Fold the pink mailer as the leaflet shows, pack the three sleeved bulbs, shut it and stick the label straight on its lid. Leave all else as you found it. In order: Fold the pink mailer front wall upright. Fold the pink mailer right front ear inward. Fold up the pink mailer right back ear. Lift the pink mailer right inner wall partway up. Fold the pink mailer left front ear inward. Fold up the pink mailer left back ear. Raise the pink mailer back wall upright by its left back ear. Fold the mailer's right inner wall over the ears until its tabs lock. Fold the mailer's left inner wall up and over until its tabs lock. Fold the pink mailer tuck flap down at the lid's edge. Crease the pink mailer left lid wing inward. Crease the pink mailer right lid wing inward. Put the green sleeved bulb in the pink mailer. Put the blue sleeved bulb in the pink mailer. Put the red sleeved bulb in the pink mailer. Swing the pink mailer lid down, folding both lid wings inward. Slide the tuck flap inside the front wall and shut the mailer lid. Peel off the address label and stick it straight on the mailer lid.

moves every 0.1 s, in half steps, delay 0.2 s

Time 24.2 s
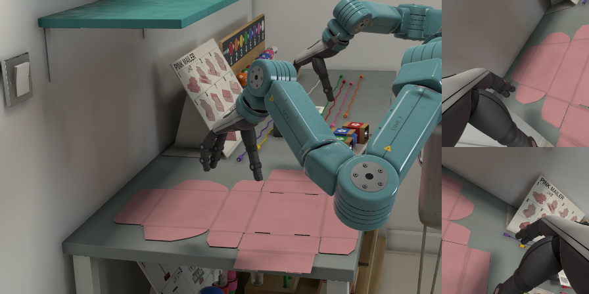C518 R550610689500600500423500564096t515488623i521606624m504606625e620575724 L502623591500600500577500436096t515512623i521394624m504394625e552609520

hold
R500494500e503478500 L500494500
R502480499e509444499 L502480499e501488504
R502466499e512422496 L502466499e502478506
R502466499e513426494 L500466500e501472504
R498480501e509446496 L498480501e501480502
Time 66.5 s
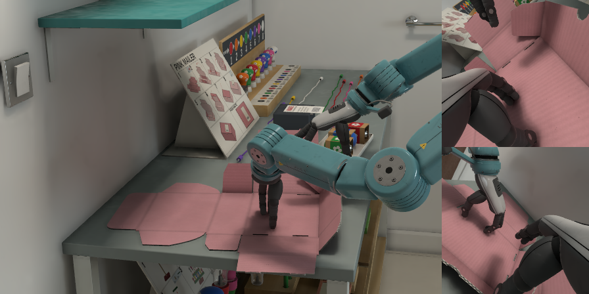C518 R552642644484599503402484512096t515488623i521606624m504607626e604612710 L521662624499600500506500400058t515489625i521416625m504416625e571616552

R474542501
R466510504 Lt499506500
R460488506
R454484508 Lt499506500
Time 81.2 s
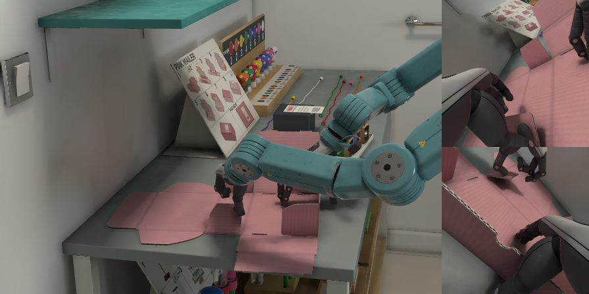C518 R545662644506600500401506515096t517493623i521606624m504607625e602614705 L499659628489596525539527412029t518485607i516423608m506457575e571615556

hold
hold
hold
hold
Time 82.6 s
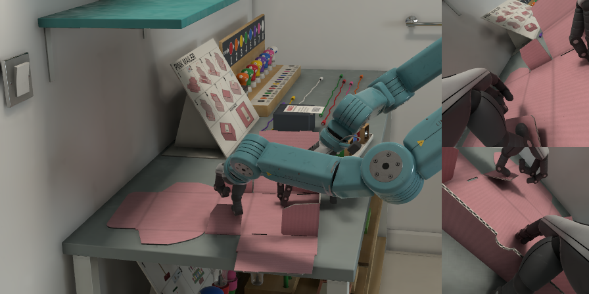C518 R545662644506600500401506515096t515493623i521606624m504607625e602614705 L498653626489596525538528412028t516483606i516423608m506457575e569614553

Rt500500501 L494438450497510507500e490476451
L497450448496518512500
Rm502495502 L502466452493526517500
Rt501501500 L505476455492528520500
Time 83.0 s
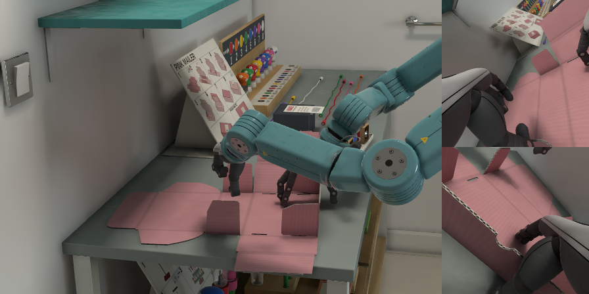C518 R544662644506600500401506515096t515492623i521606624m504607625e602614705 L497639616485596525530528409028t516483607i516423608m506457575e568610543

Rt501500499 L504478458492528520500
L504480458494528519500
L503482463494524516500
L501490477497514510500
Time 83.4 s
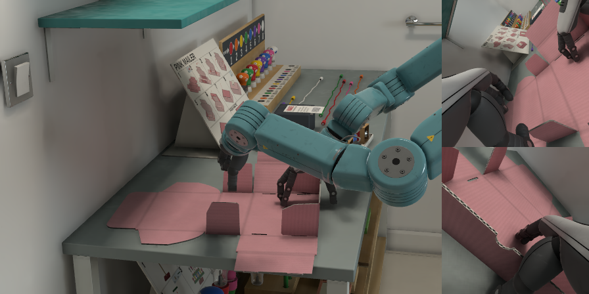C518 R544662644506600500401506515096t516493623i521606624m504606625e602614705 L499634607475594524506526404028t516483607i516423608m506457575e568607536

hold
hold
Rt499500500
hold
hold
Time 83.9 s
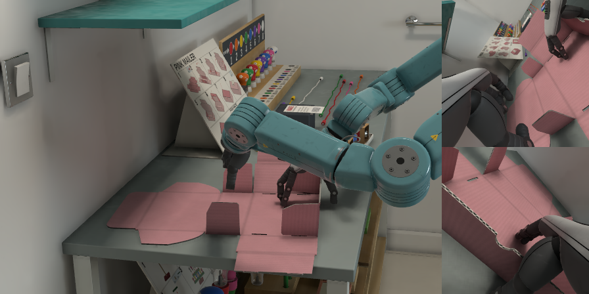C518 R544662644506600500401506515096t516492623i521606624m504606625e602614705 L499632604473593524499525403028t516483607i516423608m506457575e568607534

hold
Lt501501502i500498503m500500501
Lt502506510i500491512m499498515
Lt501515516i502480516m498483537
Lt498523513i503476511m498451546
Lt498520506i505486504m499442532
Lt500512501i504495500m500461511
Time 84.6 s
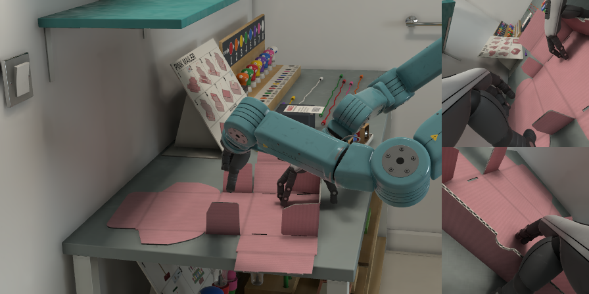C518 R544662644506600500401506515096t516492623i521606624m504606625e602614705 L499632604473593524499525403064t517499622i517401625m504439614e568607534

Lt500505500i502498500m500479501
Lt499503500
Lm500495500
hold
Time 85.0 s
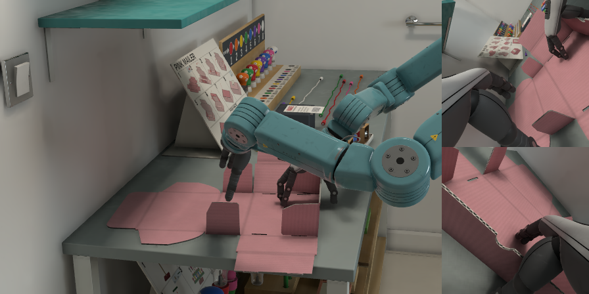C518 R544662644506600500401506515096t516492623i521606624m504606625e602614705 L499632604473593524499525403096t516511623i521395624m504395626e568607534

Rm503496502
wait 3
L497506502t500492501i500507501m500504500
Rm502496502 L495508503t500486501i500513501m500509500
L495510503t500485501i500514501m500512500
L495510503t500488500i500512500m500512500
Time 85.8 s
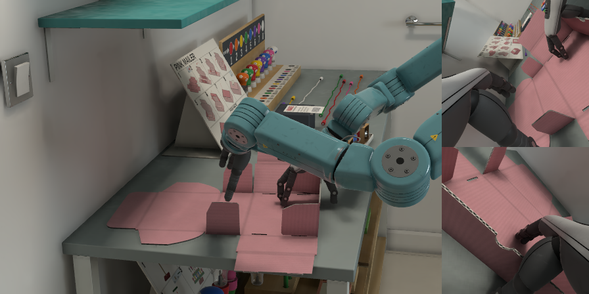C518 R544662644506600500401506515096t516492623i521606624m504606625e602614705 L499633604473593524499525403089t515504624i521402625m504398625e568607534

L495510503t500487500i500511500m500512500
L495510503t500487500i500511500m500512500
L495510503t500487500i500511500m500512500
L495510503t500490500i500512500m500512500
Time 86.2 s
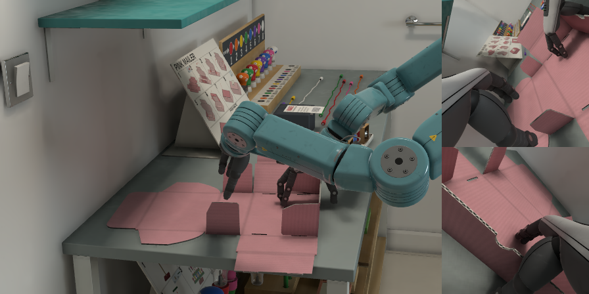C518 R544662644506600500401506515096t516492623i521606624m504606625e602614705 L498635605473593524499525403057t515488624i521418626m504414625e568607535

L495510503t500491500i500513500m500512500
L495510503t500491500i500506500m500512500
L495512503t500498500i500505500m500505500
L495512503t500497500m500505500
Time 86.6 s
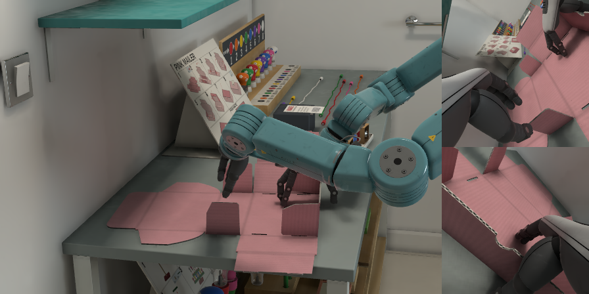C518 R544662644506600500401506515096t516492623i521606624m504606625e602614705 L498636606473593524499525403030t515476625i521432626m504429626e568608536

L496512505t500497499i500505499m500502499
L495514506t501485496i500511497m500506498
L493516505t500498500i500501500m500501500
L492518503t501492498i500505499m500503500
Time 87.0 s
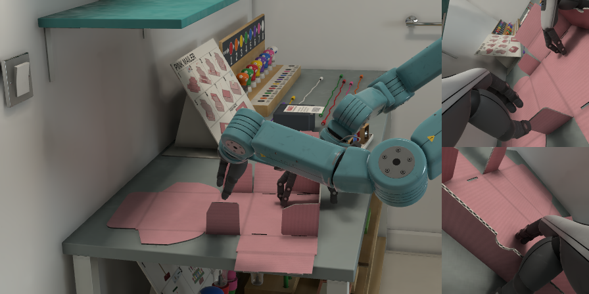C518 R544662644506600500401506515096t516492623i521606624m504606625e602614705 L497639607473593524499525403018t515469623i521438625m504434625e568608538

Rm501496502 L492518503t499506502i500494501m500499501
L492520506
L492520506i500495501
L492522506
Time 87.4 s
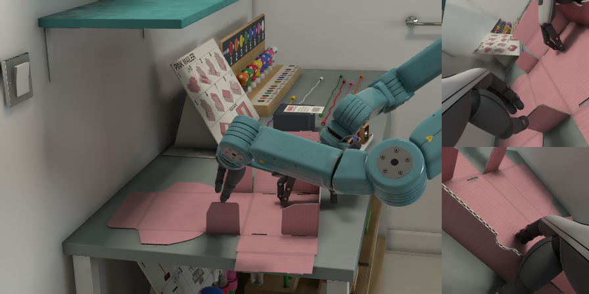C518 R544662644506600500401506515096t516492623i521606624m504606625e602614705 L496642607473593524499525403018t515469624i521436625m504435625e568609540

L490528507
L489534508
Rt501500500 L487536509
Rm502496502 L489532508498500501500
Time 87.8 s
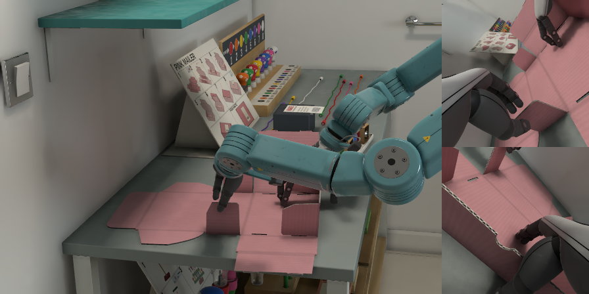C518 R544662644506600500401506515096t516492623i521606624m504606625e602614705 L494648609473593524499525403022t515472625i521435625m504435625e567609543

L493520505
L496508501
hold
Rt499500500
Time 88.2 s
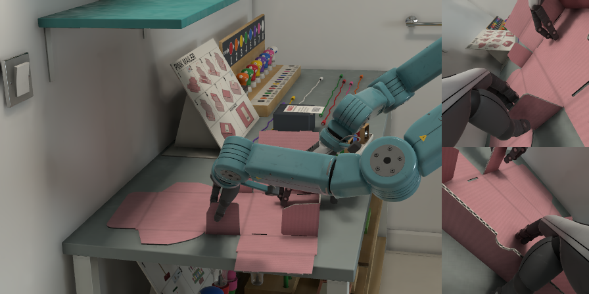C518 R544662644506600500401506515096t516492623i521606624m504606625e602614705 L493652610472593523499524403022t515472625i521435625m504435625e567610546

hold
Lt500495500i500504500m500504500
Lt500494500i500505500m500505500
Lt500494500i500505500m500505500
Lt500495500i500505500m500505500
Lt500495500i500505500m500505500
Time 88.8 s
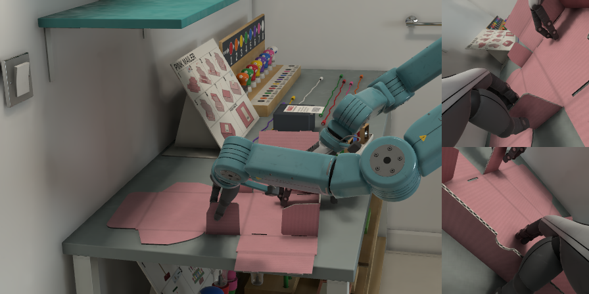C518 R544662644506600500401506515096t516492623i521606624m504606625e602614705 L493652610472593523499524403012t515467625i521439625m504439625e567610546

Rm503496503 Lt500495500i500505500m500505500
Lt500495500i500506500m500505500
Lt500499500i500506500m500501500
Lt501495498i500502499m500502499
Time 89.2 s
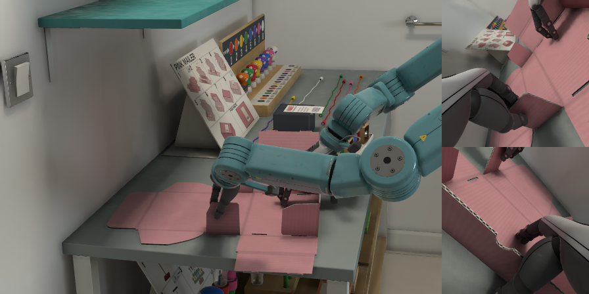C518 R545662644506600500401506515096t516492623i521606624m504606626e602614705 L493652610472593523499524403002t515462625i521445626m504444626e567610546

Rm502496502 Lt501489496i500504497m500504498
Rm502496501 Lt502483494i499507496m500506497
Lt502484494i499508496
Lm500507497
